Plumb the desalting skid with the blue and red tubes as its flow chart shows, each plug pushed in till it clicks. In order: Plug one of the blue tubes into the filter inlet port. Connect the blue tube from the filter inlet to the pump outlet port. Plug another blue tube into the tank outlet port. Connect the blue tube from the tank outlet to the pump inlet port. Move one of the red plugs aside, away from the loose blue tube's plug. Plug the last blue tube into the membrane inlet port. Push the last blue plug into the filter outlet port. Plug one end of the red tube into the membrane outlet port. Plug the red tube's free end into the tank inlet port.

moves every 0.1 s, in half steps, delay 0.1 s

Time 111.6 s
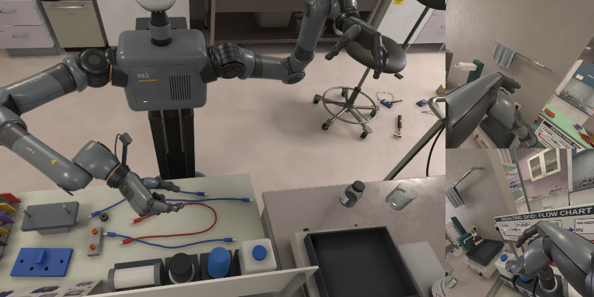C552 R478669339581556516525491404017t526520624i526572625m506536569r488527572e356645396 L590601403455538420417515554096t517513622i529394623m506393625r482393621e583672489

R447614505506512503500m500503497r500502496e483486522
R435610505506516503500m500503497r500502496e480486526
R425606504505520505500r500503497
R419600505505524507500r500503497e483486524
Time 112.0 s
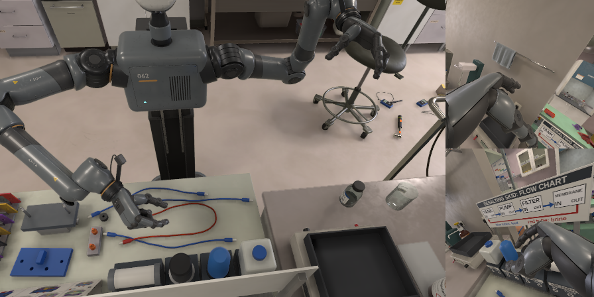C552 R468691340581557512517495402019t526520624i526572625m506539566r488530567e352642401 L590601402454538420417515554096t517513622i529394623m506393625r482393621e583672489

R414594509505526507500r500503497
R410588508505528511500r500503497
R410580512504526513500r500503497
R411570514502526512500r500503497
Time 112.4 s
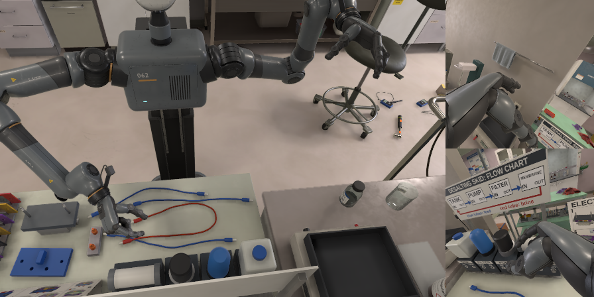C552 R447714342578562496496500400019t526520624i526572625m506540565r487534562e348640406 L590601403454538420417515554096t517513622i529394623m506393625r482393621e583672489

R413564518502524512500r500503497e489494523
R421554520502522512500e491492519
R433544517502520512500e494492513
R443538517503516510500e494494511
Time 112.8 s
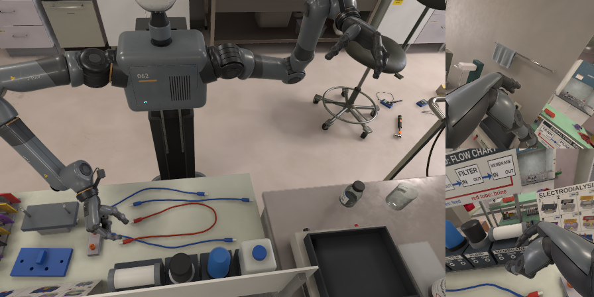C552 R430726345572568485480500402019t526520624i526572625m506540565r487537559e345638412 L590601403454538420417515554096t517513622i529394623m506393625r482393621e583672489

R455530516503512508500e494498511
R466520512501510506500e497500508
R479512507501506504500
R492504503
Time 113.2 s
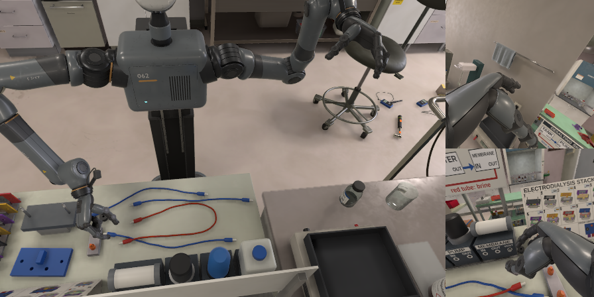C552 R419733348565573479469500405019t526520624i526572625m506540565r487538559e344637414 L590601403454538420417515554096t517513622i529394623m506393625r482393621e583672489

hold
hold
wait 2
Lt510491502m500511501r501507501
Lt508484502i499508502m500517501r502516503
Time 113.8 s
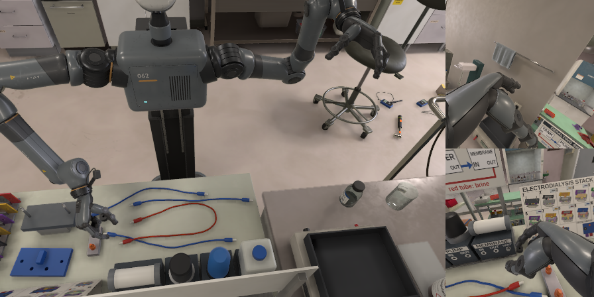C552 R419734348564574479469500405019t526520624i526572625m506540565r487538559e344637414 L590601403455538420417515554096t517512622i529394623m506394625r482393621e583672489

Lt505477503i498516504m500516501r502516503
Lt501477500i498516503m500516499r502516501
Lt501483499i499513502m500516498r501516500
Li499508500m500516497r501516499
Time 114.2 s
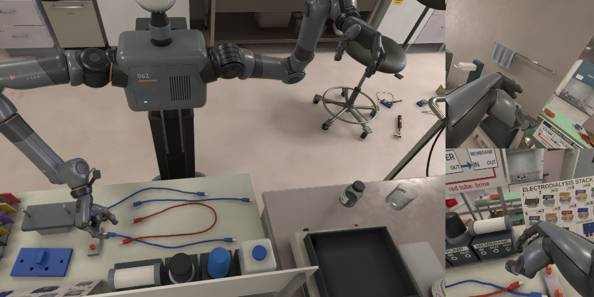C552 R419734348564574479469500405019t526520624i526572625m506540565r487538559e344637414 L590601403455538420417515554056t525486625i527410627m506416625r484414624e583672489

Li499507500m500515496r501516498
Li500505500m500515495r501516497
Lt500499500i499506499m500514494r501515496
Lm500513493r501515495
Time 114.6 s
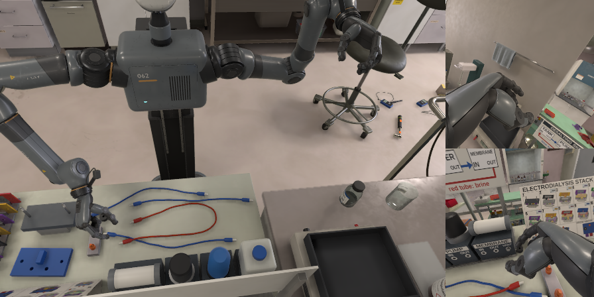C552 R419734348564574479469500405019t526520624i526572625m506540565r487538559e344637414 L590601403455538420417515554036t525480624i527419627m506436620r486435621e583672489

Li500504499m500513492r501514494
Li500504498m500512491r501514493
Li500504498m500511491r501513492
L500502498i500503499m500510490r501512491
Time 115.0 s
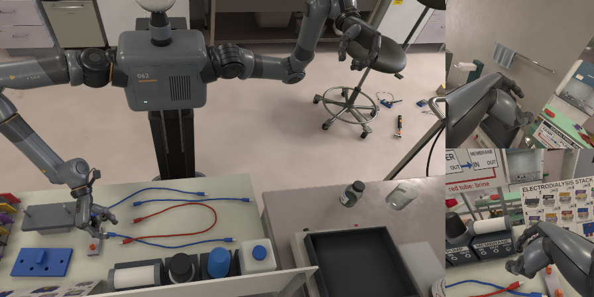C552 R419734348564574479469500405019t526520624i526572625m506540565r487538559e344637414 L590601403455538420417515554025t526479624i526425626m506451611r487451615e583672489

L501508494502502500500m500509490r501511490
L503516490504504499500m500508489r501510490
L506526485506506499500m500507489r501510489e500510488
L507536479508508499500m500507489r501509489e500514482
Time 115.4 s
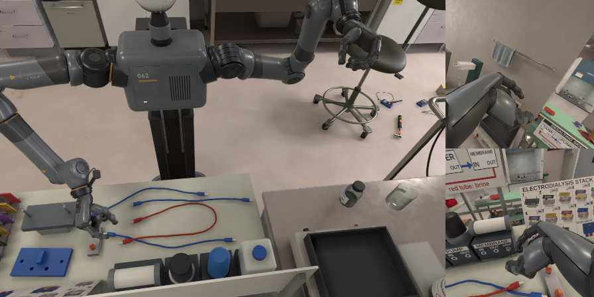C552 R419734348564574479469500405019t526520624i526572625m506540565r487538559e344637414 L590603401453540421419515556017t526479624i526428625m506464595r488468601e583672489

L506544471510510497500m500506489r500507489e500516482
L505552466512514498500m500504490r500504491e500514482
L501560462513516496500m500501493r500502493e497520477
L496570455515520496500m500499495r500500494e498522473
